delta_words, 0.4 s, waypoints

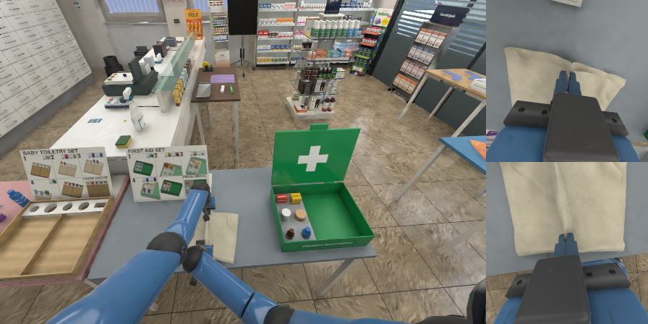R -167 850 359, -4 86 50, 100 0 6, 4. L -178 853 550, -1 98 17, 100 0 6, 6. Base. Camera 1687, 0 68 73, 100 0 0

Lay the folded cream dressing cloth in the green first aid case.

R up 56 tipaway 0 close 4 L up 56 tipaway 0 close 1 B500500500
